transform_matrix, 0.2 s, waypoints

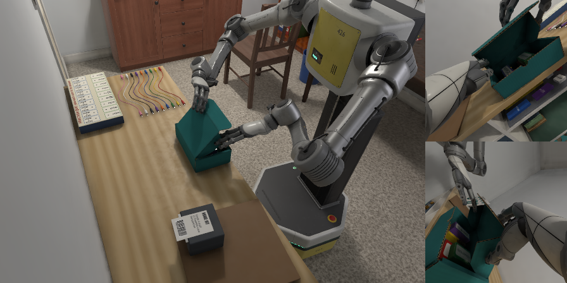R 588 -126 148, 49 58 -66, -1 76 65, 86, tips 10 1 134, 25 102 136, 7 104 135, -11 105 131. L 471 49 66, 34 -2 -94, -94 3 -34, 40, tips 30 -104 101, 29 -155 105, 5 -166 110, -19 -156 105. Base. Camera 889 807 911, -27 -67 -69, -94 35 3
right matrix: -0.874 -0.007 0.485 0.588 0.313 0.756 0.575 -0.126 -0.371 0.655 -0.659 0.148; gripper: 0.086; thumb: 0.010 0.001 0.134; index: 0.025 0.102 0.136; middle: 0.007 0.104 0.135; ring: -0.011 0.105 0.131
left matrix: -0.034 -0.939 0.342 0.471 -0.999 0.030 -0.018 0.049 0.006 -0.342 -0.940 0.066; gripper: 0.040; thumb: 0.030 -0.104 0.101; index: 0.029 -0.155 0.105; middle: 0.005 -0.166 0.110; ring: -0.019 -0.156 0.105
base: 0.000 0.000 0.000

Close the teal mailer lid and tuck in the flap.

right matrix: -0.876 -0.005 0.483 0.571 0.314 0.754 0.577 -0.127 -0.367 0.656 -0.659 0.140; gripper: 0.085; thumb: 0.010 0.002 0.134; index: 0.025 0.102 0.135; middle: 0.007 0.103 0.135
left matrix: -0.106 -0.954 0.281 0.402 -0.994 0.103 -0.024 0.033 -0.006 -0.282 -0.959 0.071; gripper: 0.039; thumb: 0.030 -0.105 0.101; index: 0.029 -0.155 0.104; middle: 0.009 -0.167 0.110
base: 0.000 0.000 0.001
